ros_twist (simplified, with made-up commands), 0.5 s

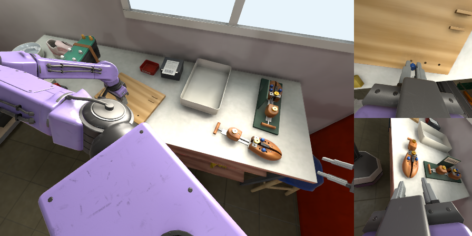R 571 -236 135, -8 83 -56, 72 44 54, 45. L 178 565 68, 0 0 -100, 25 -97 0, 15. Base. Head 48 61. Camera 93 49 702, 32 36 -88, 75 -66 0

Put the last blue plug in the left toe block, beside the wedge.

right_twist: {linear: {x: 0.000, y: 0.000, z: 0.000}, angular: {x: 0.00, y: 0.00, z: 0.00}}
right_gripper: {position: 0.045}
left_twist: {linear: {x: 0.141, y: -0.163, z: 0.081}, angular: {x: 0.01, y: 0.00, z: 0.02}}
left_gripper: {position: 0.000}
cmd_vel: {linear: {x: 0.000, y: 0.000}, angular: {z: 0.000}}
head: {pan: 0.00, tilt: 0.00}
